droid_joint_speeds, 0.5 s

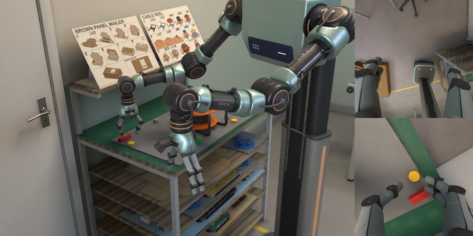R joints 21 31 60 29 -84 -5, 495 -501 73, 0 0 -100, 99 -17 0, 44, tips 0 -31 146, 12 30 147, -12 30 147. L joints 53 0 55 0 -107 90, 657 236 269, 0 0 -100, 0 -100 0, 126, tips 0 75 145, 12 -74 147, -12 -74 147. Torso joints 903. Base. Camera 1135 1035 853, -46 -79 -40, -85 52 -4

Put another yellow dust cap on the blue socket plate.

[0.10, -0.11, -0.38, -0.10, 0.27, -0.12, 0.65, 0.000, 0.000, 0.000, 0.000, 0.000, 0.000, 0.000, 0.000, 0.000, 0.00, 0.00, 0.01, 0.00, 0.00, 0.00, 0.00, 0.000, 0.000, 0.000, 0.000, 0.000, 0.000, 0.000, 0.000, 0.000, 0.000, 0.000, 0.000, 0.000]
